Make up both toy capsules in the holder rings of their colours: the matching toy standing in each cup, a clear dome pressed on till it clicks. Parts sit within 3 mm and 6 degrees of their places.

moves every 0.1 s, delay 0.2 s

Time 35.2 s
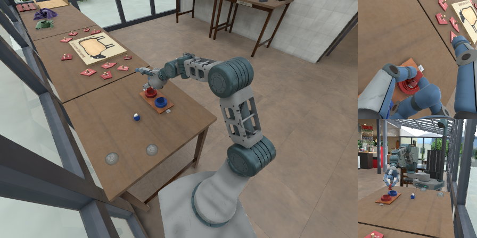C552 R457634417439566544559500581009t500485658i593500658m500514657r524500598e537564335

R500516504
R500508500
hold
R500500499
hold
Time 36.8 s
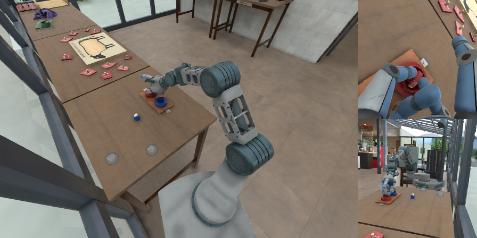C552 R457650423440566545560500580009t500485658i593500658m500514657r524500598e533571343

hold
Rt500487498m500509500
Rt500488497
Rt500488497m500509500
Rt500483499m500509499
Rt500485501m500510499
Rt500490502m500512501
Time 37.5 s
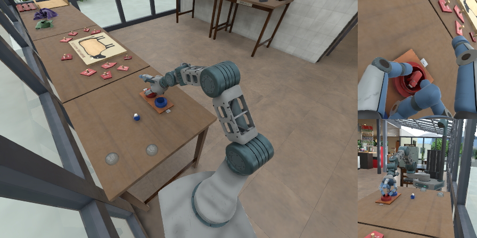C552 R457650423440566545560500580030t500473655i593500658m500522657r524500598e533571343

Rm500513502
Rt500500501
hold
Rt500501500
Rm500501500
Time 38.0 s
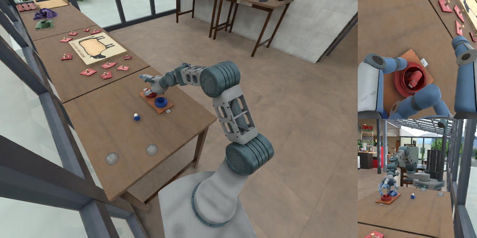C552 R457650423440566545560500580058t500460657i593500658m500537658r524500598e533571343

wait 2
R500489499
R499478497
R496469487500499500500
R493469478500497500500e507487481
R493477477500491500500
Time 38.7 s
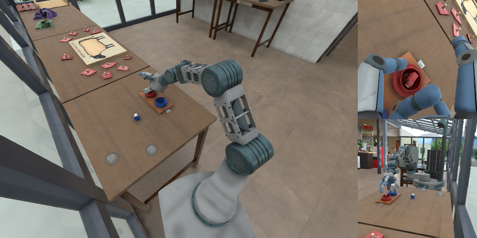C552 R457644422440566545560500580059t500461657i593500658m500539658r524500598e534569341

R495488480499486500500
R495495481499483500500
R494497477500482500500
R493498472500482500500
R491500469499482500500
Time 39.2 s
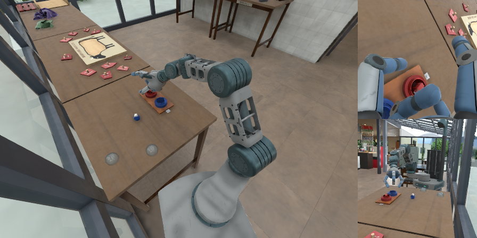C552 R453635409432566532542500591059t500461657i593500658m500539658r524500598e538566337

R490500467499481500500
R490500468500481500500
R491500470500482500500
R491501472499482500500
R492502476499482500500
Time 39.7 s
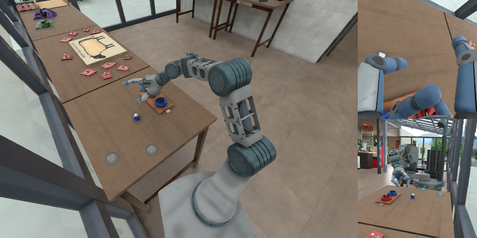C552 R448635392426566508510499599059t500461657i593500658m500539658r524500598e538566338

R493503479499483500500
R493507477500487500500
R492512475500491500500
R494515481500495500500
R497516490e497507500
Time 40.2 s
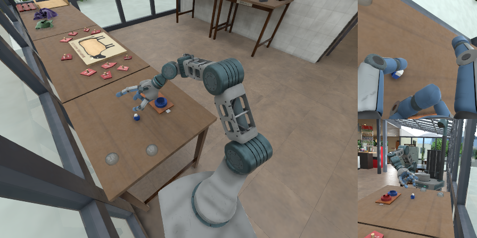C552 R444637379427567487482500598059t500461657i593500658m500539658r524500598e535569343

R499511497
hold
hold
R500509500
R500518500
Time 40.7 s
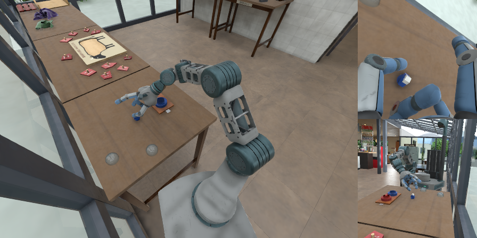C552 R443642375427567485479500598059t500461657i593500658m500539658r524500598e534571342

R500521500499501499500
R500519501
R500517500
R500514500
R500508500
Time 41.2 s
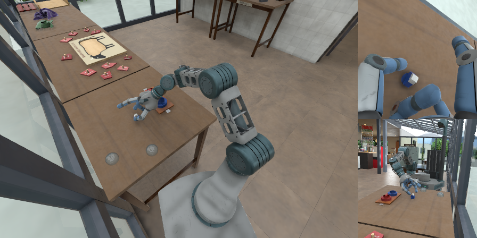C552 R443651375428567484480501598059t500461657i593500658m500539658r524500598e532574344

hold
hold
hold
Rt500511500m500490500
Rt500514503m500492502
Rt500514503m500492502
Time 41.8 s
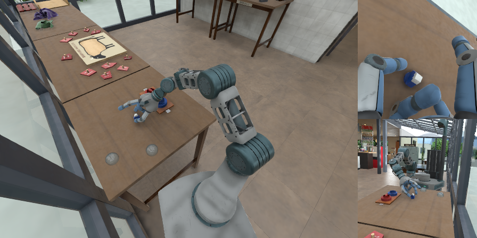C552 R443654375427567485480501598058t500461657i593500658m500539658r524500598e531575345

Rt500517499m500491501
Rm500491501
Rm500489500
Rm500488498
hold
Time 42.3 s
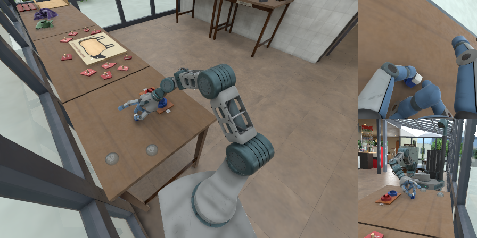C552 R443654375427567485480501598021t500485658i593500658m500525660r524500598e531575345

Rm500494498
Rm500495498
Rt500501500m500493497
Rt500502500m500491496
Rt500503500m500490496
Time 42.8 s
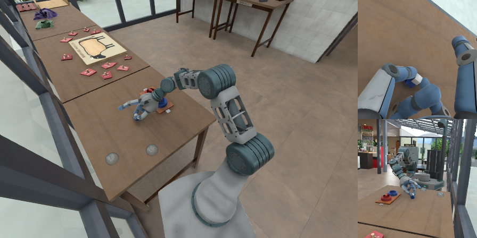C552 R443654375427567485480501598011t500485658i593500658m500516658r524500598e531575345

R500493500t500505499m500490496
R500482500t500507498m500490496
R504469503
R510458508
R515460511500504500500e516488491
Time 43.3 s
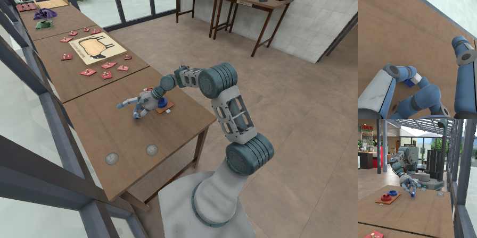C552 R443649375427567485480501598009t500485659i593500658m500514658r524500598e532574344

R517472512500512500500e518485483
R517485512500517500500e518484477
R516492512500519500500e516484475
R516496513500519500500e515487475
R518497514501519500500
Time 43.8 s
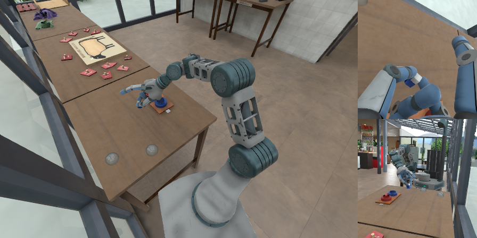C552 R451634382426567498498501600009t500485659i593500658m500514658r524500598e540566337

R521498515501519500500
R522499516500520500500
R521500516500520500500
R519501515500519500500
R517502514500519500500
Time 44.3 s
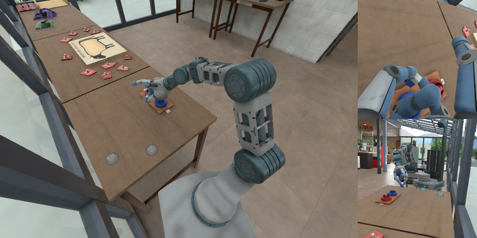C552 R461633390430567524533501594009t500485659i593500658m500514658r524500598e546560326

R514502511501519500500
R515506512501518499500
R520513516500515499500
R518519516500509500500
R511522509500504500500
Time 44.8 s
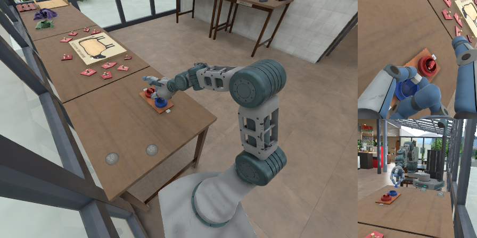C552 R470635398442567547562500578009t500485659i593500658m500514658r524500598e548556319

R504517503
R501509500
R500502500
hold
hold
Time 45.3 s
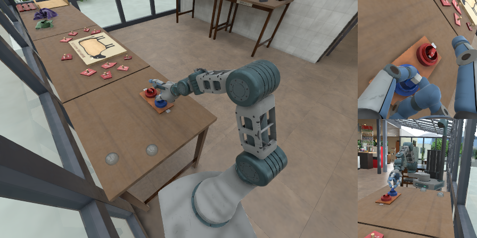C552 R475643401445567550567500574009t500485659i593500658m500514658r524500598e547559321

R499506500
R498512500
R499514500
R500511500
R500508500
R500507500e499506500
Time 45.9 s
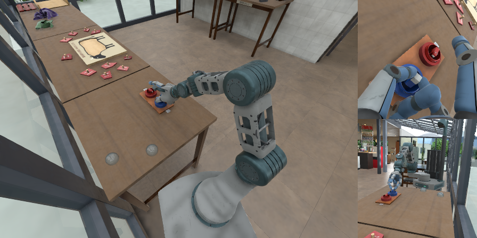C552 R474647401445567550567500574009t500485659i593500658m500514658r524500598e545560323

R500505500
R500501499
hold
hold
hold
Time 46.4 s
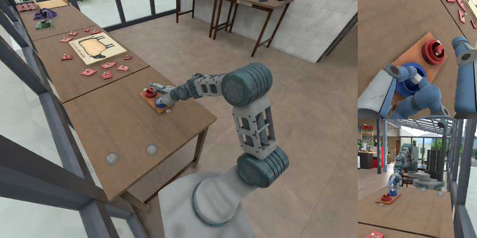C552 R474649401445567550567500574009t500485659i593500658m500514658r524500598e545562324

Rt500487498m500509500
Rt500488498
R500500500t500488497m500509500
Rt500486497m500509499
Rt500480500m500509499
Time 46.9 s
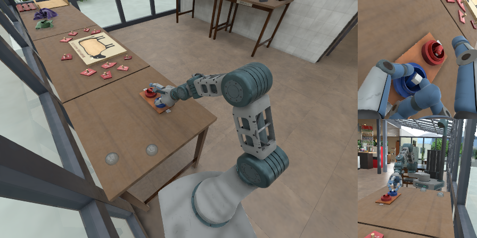C552 R474649401445567550567500574026t500475657i593500658m500520658r524500598e545562324

Rt500480501m500509499
Rt500488502m500511500
Rm500513501
Rm500514501
Rm500512500
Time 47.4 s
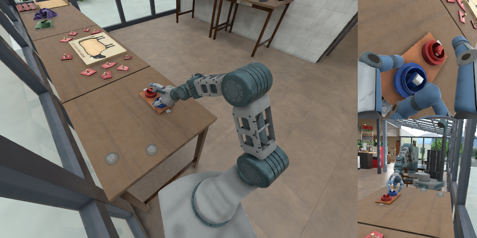C552 R474649401445567550567500574062t500452657i593500658m500533657r524500598e545562324

hold
Rt500501500
hold
R500493500
R500481499
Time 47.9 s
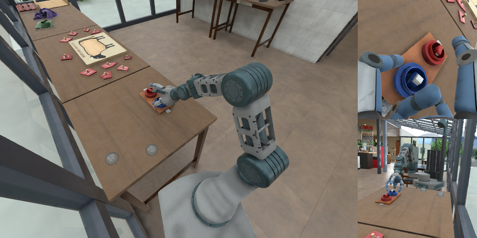C552 R474649401445567550567500574075t500452658i593500658m500547658r524500598e545562324

R499471491
R499466477
R498471463500496500500
R498482454500490499500
R498493448500487499500
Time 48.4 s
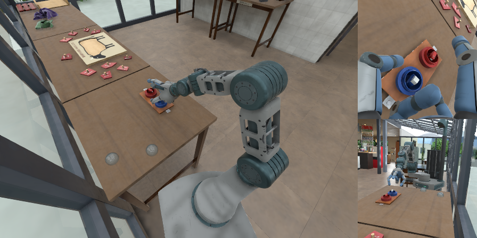C552 R474637395444567549566500575075t500453658i593500658m500547658r524500598e548557317

R497498445499488499500
R496500443499489499500
R496501443499489499500
R497501443499489499500
R497500443499489499500
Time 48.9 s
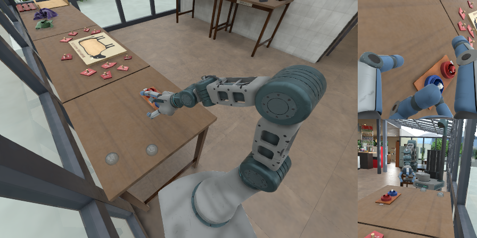C552 R472634366436568537550499587075t500453658i593500658m500547658r524500598e556551302

R497501444499488499500e513497477
R497503445499487499500
R497508448499488500500
R497518455499492500500
R498524469
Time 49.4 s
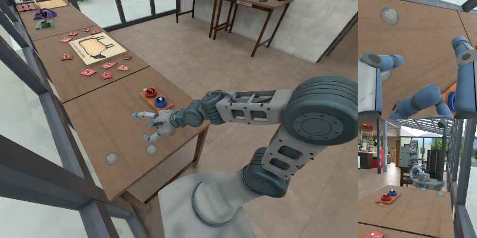C552 R470635336431569523531499595075t500453658i593500658m500547658r524500598e563549290

R499525484
R500518495
R500509499
R500502500
hold
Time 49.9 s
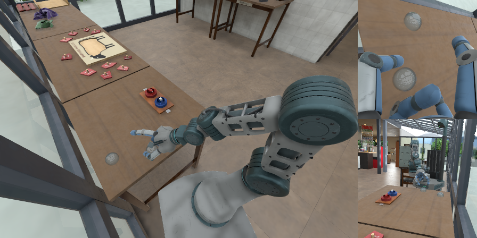C552 R469645325430569519526500597075t500453658i593500658m500547658r524500598e561549290

hold
R500508500
R500517501500499500500
R500520501
R500519500
R500516499
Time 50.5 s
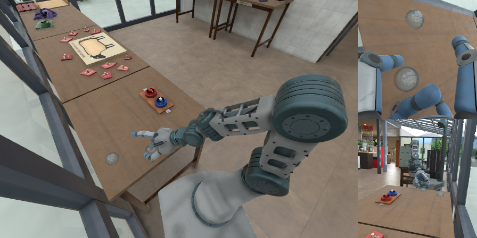C552 R469649325430569519526500597075t500453658i593500658m500547658r524500598e557550292

R500513500
R500507500
hold
hold
Rt500511500m500488500
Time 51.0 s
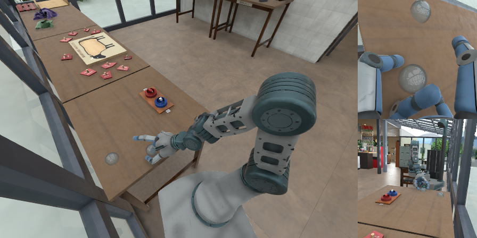C552 R469656325430569518525500597075t500453658i593500658m500547658r524500598e551552296

Rt500517500
Rm500488500
Rm500491500
Rm500492500
R500501500t500504499m500487499
Rt500506498m500485497
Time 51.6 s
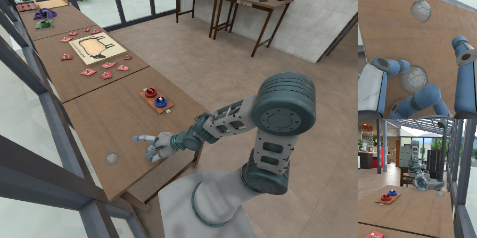C552 R469656325430569518525500597049t500468658i593500658m500536658r524500598e551552296

Rt500508497m500483495
Rt500510496m500481493
Rt500511495m500482493
Rt500513495m500483493
hold
hold
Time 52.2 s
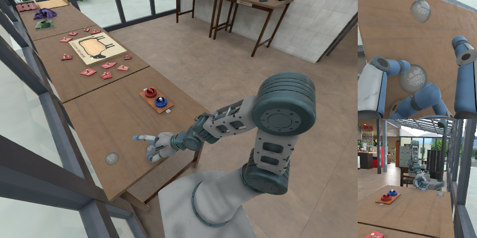C552 R469656325430569519525500597045t500468657i593500658m500532659r524500598e551552296

R500489500
R500476501
R499463505
R498456511
R497458523500501500500
R495467536500503500500
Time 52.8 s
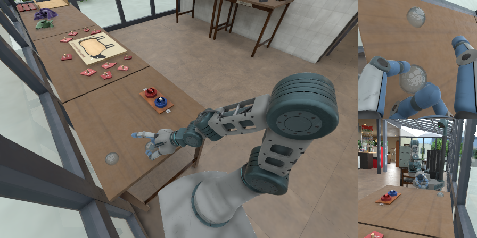C552 R469648326430569518525500597045t500469657i593500658m500533659r524500598e558549293

R493481546500505500500
R493492551500506500500
R493497553500505500500
R493500553500505500500
R493500553500505501500
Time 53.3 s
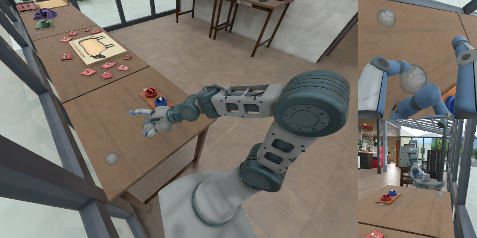C552 R467633345431569522531500595045t500469657i593500658m500533659r524500598e560549296

R493500553501505501500
R493500553501505500500e484513527
R493500553500505500500e485512529
R494500552500505500500e485512531
R492500553501505501500
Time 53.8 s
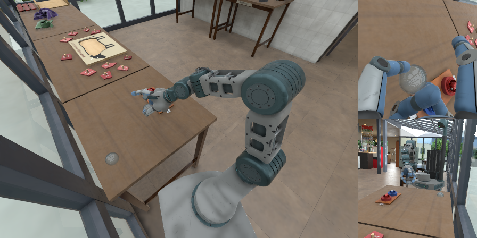C552 R463633373433569528539500592045t500469657i593500658m500533659r524500598e551553311

R493501553501506500500
R494500553501506500500
R493502553500506500500
R493505551500507501500
R494514545501505501500
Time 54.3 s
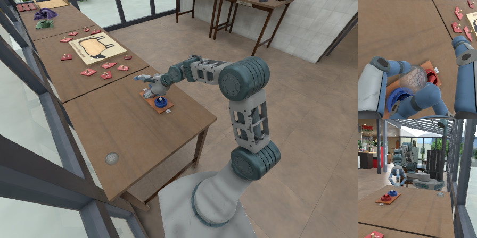C552 R460633402436569534547500588045t500469657i593500658m500533659r524500598e542560329

R495522536
R497524522501501500500e492518518
R499521508e496513509
R500512500e499506502
hold
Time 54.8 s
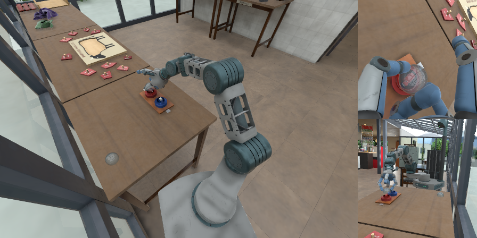C552 R457642423439569538553501585045t500469657i593500658m500533659r524500598e535570344

hold
hold
hold
R500501499
R499503499
R499505499
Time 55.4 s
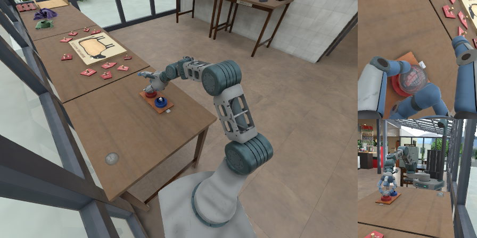C552 R457645423439569538553500585046t500469657i593500658m500534659r524500598e534572345

R499505500
R500505500
R500505500
R500505500
R500505500
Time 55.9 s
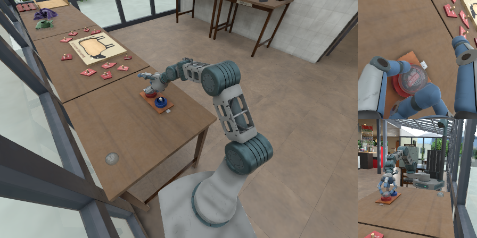C552 R457647423438569538553500585046t500469657i593500658m500534659r524500598e534572345

R500507500500500500500
R500509499t500501500m500495498
R500510499m500492497
R501512500t500503501m500488495
R501513500t500505500m500485494
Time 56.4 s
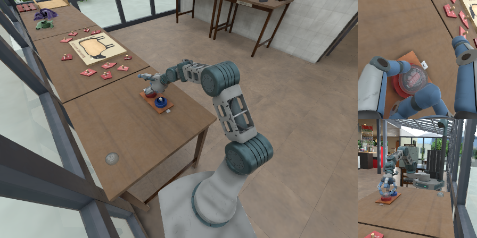C552 R456648423438568539553500585047t500468657i593500658m500535659r524500598e534573346

R500514499t500508500m500483494
R500515499t500511498m500482494
hold
R499501500499500499500
hold
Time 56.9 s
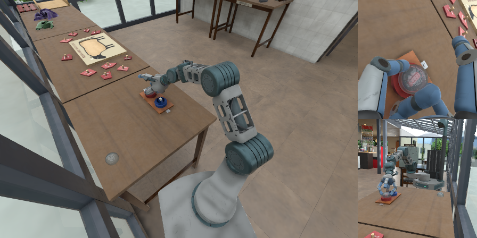C552 R456649424437567539553500585047t500467659i593500658m500533657r524500598e534573346

hold
hold
hold
hold
R500503499499500498500t500479499m500513500
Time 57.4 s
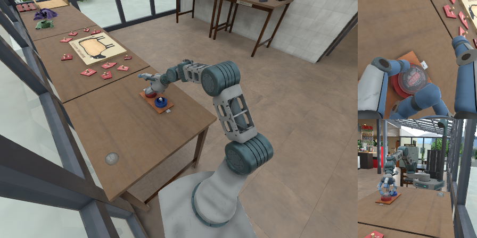C552 R457648423437567539553500585047t500467660i593500658m500533658r524500598e534573346

Rt500482498m500512500
Rt500484497m500511499
Rt500489498m500513499
R500500500t500499500m500506500
Rt500503501m500503501
Rt500506501m500499501
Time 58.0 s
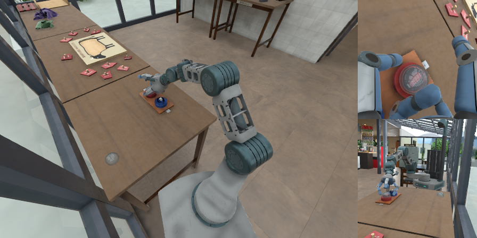C552 R457649423439569538553500585078t500448657i593500658m500545657r524500598e534573346

Rt500504500
Rm500499500
hold
Rt500501500
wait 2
R500488499
R499475496
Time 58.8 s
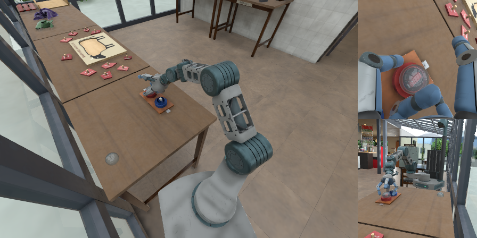C552 R457649423439569538553500585076t500452658i593500658m500548658r524500598e534573346

R496466484
R492466470
R488475457500498500500
R485487450500496500500
R484496447500496500500
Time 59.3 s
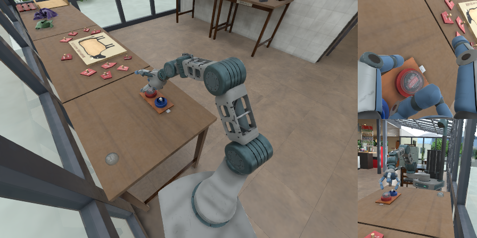C552 R455637416438569538553500585076t500453658i593500658m500548658r524500598e535566338

R484499446499496500500
R484500445499497500500
R484500446500497500500
R484500445500497500500e502494474
R484500445500496500500
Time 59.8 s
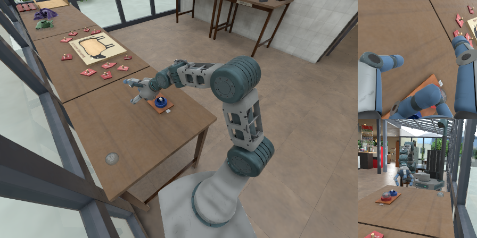C552 R447633389436569534547500588076t500453658i593500658m500548658r524500598e537557323

R484500445500496500500
R483500446499497500500
R483500446499497500500
R484500445500497500500
R484500445500497500500
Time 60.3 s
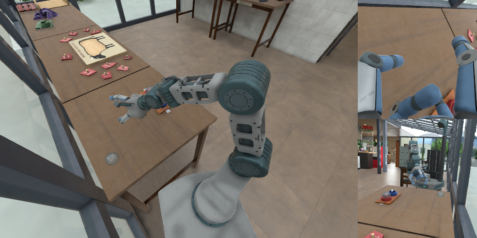C552 R438633359434568531542500591076t500453658i593500658m500548658r524500598e537554311

R484501446500496500500
R484502446500496500500e489495494
R484505447500496500500e484494499
R486515453500497499500e476497500
R489524461e470501498
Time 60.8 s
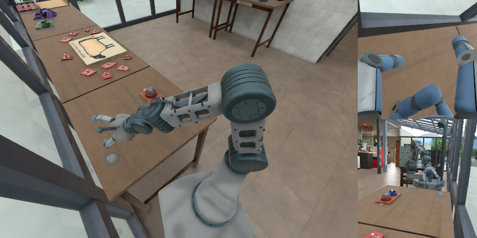C552 R429634330431568526536500593076t500453658i593500658m500548658r524500598e534552304

R493526477e471502497
R497523491e478502498
R500513499
R500505500
hold
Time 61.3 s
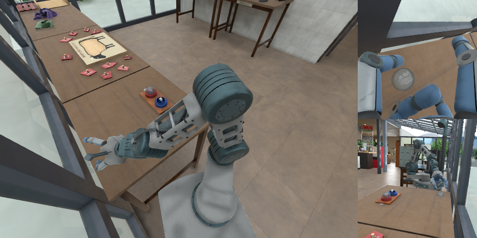C552 R424644314431568525534500594076t500453658i593500658m500548658r524500598e521552303

hold
R500508500500499500500
R500517500
R499521500
R499520499
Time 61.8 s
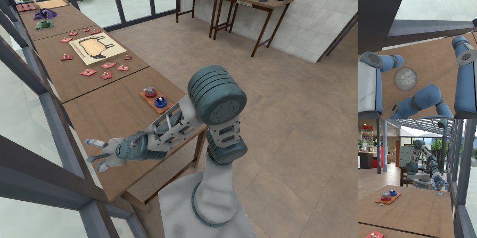C552 R424648314431568524533500594076t500453658i593500658m500548658r524500598e519552303

R500517499
R501514500
R501508500
hold
hold
